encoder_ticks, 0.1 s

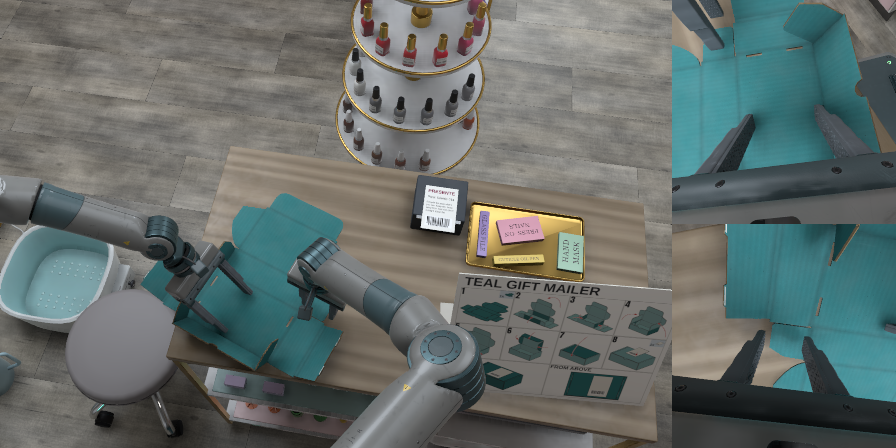R joints 87 25 -115 92 -93 61 -107, 616 -110 31, 1 6 -100, 8 99 6, 56. L joints 83 35 -118 102 -81 33 -40, 540 66 19, -5 -52 -85, -100 10 0, 90. Torso joints 757. Base. Camera 192 -352 1339, 42 20 -88, 40 -92 -1
3039,2332,742,3092,988,2739,828,56,2995,2450,705,3209,1127,2426,1593,90,757,0,0,2048

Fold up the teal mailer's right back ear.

3037,2332,743,3083,991,2739,819,56,2980,2438,698,3192,1118,2418,1593,90,755,0,0,2048
